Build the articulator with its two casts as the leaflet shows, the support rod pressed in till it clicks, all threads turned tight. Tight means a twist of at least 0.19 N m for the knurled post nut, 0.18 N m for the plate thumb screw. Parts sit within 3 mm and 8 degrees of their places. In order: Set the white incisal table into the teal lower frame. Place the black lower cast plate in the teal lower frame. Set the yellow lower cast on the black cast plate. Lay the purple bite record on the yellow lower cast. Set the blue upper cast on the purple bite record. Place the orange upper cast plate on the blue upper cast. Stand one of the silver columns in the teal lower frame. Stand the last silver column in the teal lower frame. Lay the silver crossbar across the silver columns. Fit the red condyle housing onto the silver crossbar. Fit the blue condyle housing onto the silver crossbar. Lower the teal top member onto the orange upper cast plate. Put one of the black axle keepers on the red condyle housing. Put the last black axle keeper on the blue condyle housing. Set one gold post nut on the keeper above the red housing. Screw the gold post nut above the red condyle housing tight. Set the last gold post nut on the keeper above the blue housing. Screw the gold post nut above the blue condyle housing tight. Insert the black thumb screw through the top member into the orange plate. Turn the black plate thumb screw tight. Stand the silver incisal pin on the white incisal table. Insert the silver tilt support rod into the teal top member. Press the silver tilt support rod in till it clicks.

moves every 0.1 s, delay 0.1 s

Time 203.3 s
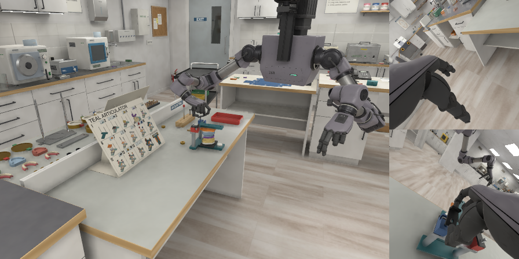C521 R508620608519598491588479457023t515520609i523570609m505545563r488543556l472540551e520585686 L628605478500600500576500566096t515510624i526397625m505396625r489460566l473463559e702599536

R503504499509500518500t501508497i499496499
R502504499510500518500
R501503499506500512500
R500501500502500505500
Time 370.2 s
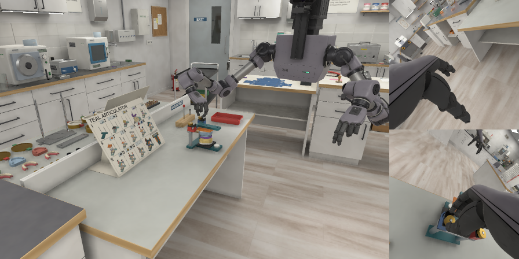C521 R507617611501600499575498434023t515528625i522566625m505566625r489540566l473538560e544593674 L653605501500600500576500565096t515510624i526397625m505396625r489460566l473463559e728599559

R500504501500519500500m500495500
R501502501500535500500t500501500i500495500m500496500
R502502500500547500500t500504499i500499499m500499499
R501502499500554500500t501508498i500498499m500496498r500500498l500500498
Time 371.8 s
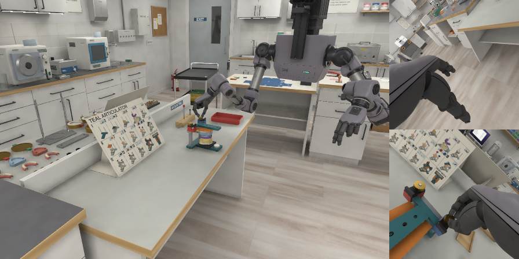C521 R506617611499600500408499538008t513537623i522559624m505560625r488542557l472540553e582612646 L653605501500600500576500565096t515510624i526397625m505396625r489460566l473463559e728599559

R500502499501527500500t503508498i500498500
R500502499500511500500r500500499
Rt502506498i500499499r500500499l500501499
Rt502504499i500501500m500497499
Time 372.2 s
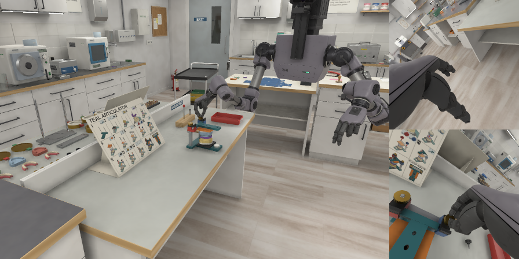C521 R506617611499600501419499559008t513537623i522559624m505560625r488543556l472540551e581609641 L653605501500600500576500565096t515510624i526397625m505396625r489460566l473463559e728599559

Rt502503499m500498499
R500498499t502500500i500502501m500500499r500499503l500499502
R500494499500497500500t502495501i500505501m500503500r500497506l500499504
R500494499500482500500t501491501i501506501m500505500r500498506l501497506
R500498500500466500500r500499506l500499505
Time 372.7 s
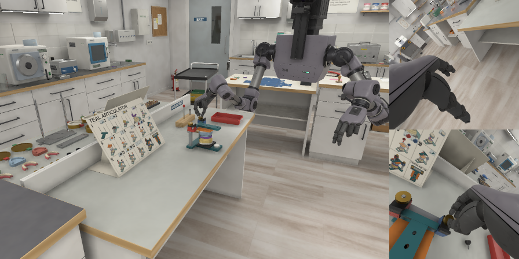C521 R506615610499600500414499551015t515533624i522563625m505563625r489540561l473539555e581610642 L653605501500600500576500565096t515510624i526397625m505396625r489460566l473463559e728599559

R501500502500454500500i500503500r500500505l500499504
R501500501500448500500l500499503
R501499500500445501500l500499502
R501500500499445500500
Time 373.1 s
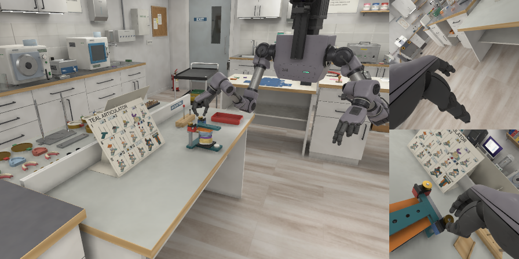C521 R506615610498600500402499481023t515528624i522566625m505566625r489540566l473537559e580615660 L653605501500600500576500565096t515510624i526397625m505396625r489460566l473463559e728599559

R500500501499445500500
R500499501500445500500
R501499501500444499500
R501500501499445498500
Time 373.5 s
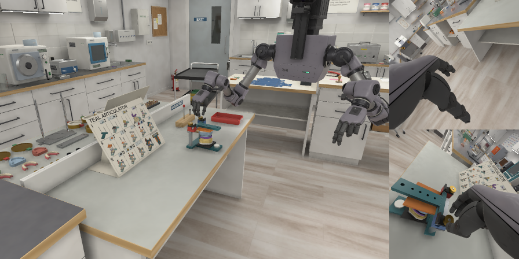C521 R507615610498600500445499417023t515528624i522566625m505566625r489540566l473537559e562607688 L653605501500600500576500565096t515510624i526397625m505396625r489460566l473463559e728599559

R500500501499444498500
R499500501499445499500
R499501501499450499500
R499503501499456499500
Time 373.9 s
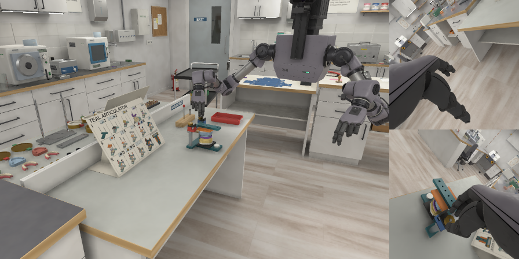C521 R507616611500600499527499404023t515528624i522566625m505566625r489540566l473537559e548595694 L653605501500600500576500565096t515510624i526397625m505396625r489460566l473463559e728599559

R500502500499473499500
R500501499500489499500
hold
hold
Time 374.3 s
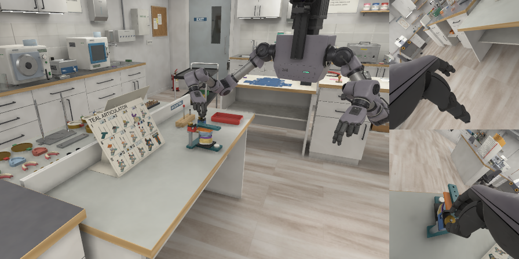C521 R507616611501600499543499410023t515528624i522566625m505566625r489540566l473537559e546594688 L653605501500600500576500565096t515510624i526397625m505396625r489460566l473463559e728599559

R500502500500501500500t500502500i500498500m500499500
R500504500500504500500t500505500i500495500m500496500
R500504500500519500500
R500502500500535500500t500502500i500498500m500498500
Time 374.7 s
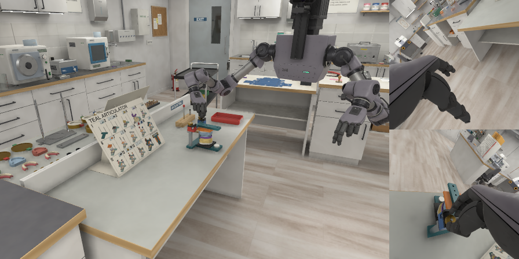C521 R506617611500600499526499403017t515531625i522562625m505563625r489540566l473537559e547595690 L653605501500600500576500565096t515510624i526397625m505396625r489460566l473463559e728599559

R501501500500546500500t501504498
R501502499500553500500t501506498i500498499m500498499r500500498l500500498
R500501498499555500500t501507499i500496499m500496499r500500497
R500501498499555501500t501506499m500497499l500500497
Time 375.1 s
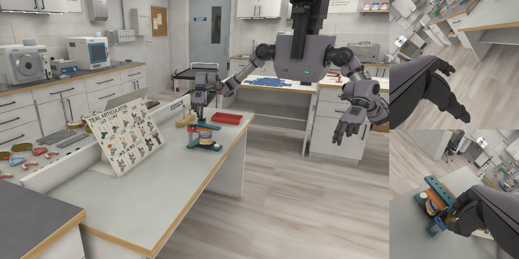C521 R506617610500600499454499411013t514533624i522561625m505561625r489541564l473537558e557602694 L653605501500600500576500565096t515510624i526397625m505396625r489460566l473463559e728599559

R500501499500556501500r500500497
R501502499500556500500t502506498m500499499l500501498
R501502499500557500500t502505498i500499499m500498499r500501497l500501498
R501502499501556500500t502506498i500498499
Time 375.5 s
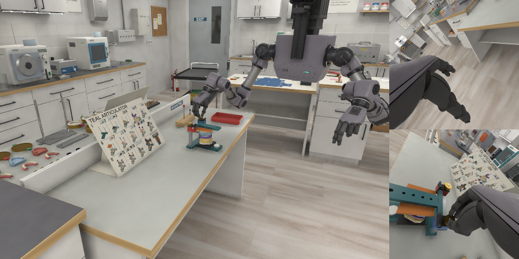C521 R506617610499600498404499471010t514535623i522560624m505561624r488541560l473538555e576615669 L653605501500600500576500565096t515510624i526397625m505396625r489460566l473463559e728599559

R501502499501551500500t502508498m500497499r500501498l500501498
R500502499501544500500i500497499m500496499r500501498l500501498
R500502499501528500500t502510497i500496499r500501498
Rm500495498r500501498l500501498
